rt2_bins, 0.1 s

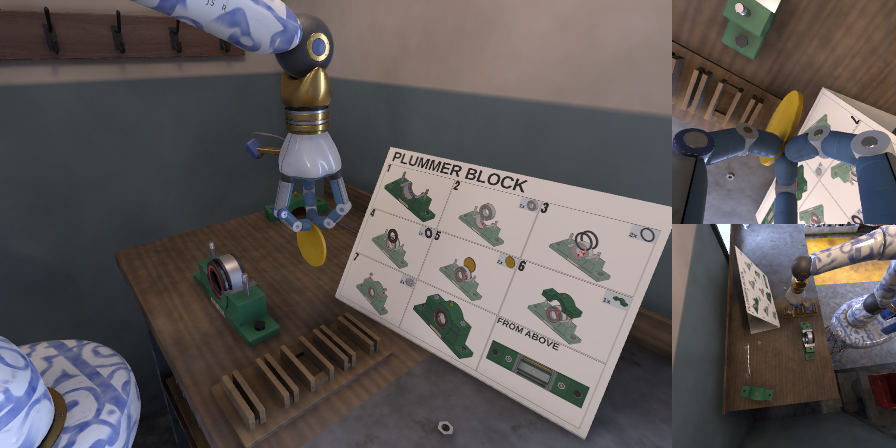R 466 -155 1035, 3 -1 -100, 96 -29 3, 3, tips 0 -11 132, 7 6 130, -6 5 131. Base. Camera 51 -475 1292, 75 50 -43, 56 -83 1

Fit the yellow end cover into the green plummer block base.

0 127 147 128 127 126 128 255 128 128 128 128 128 128 128 128 128 128 128 128
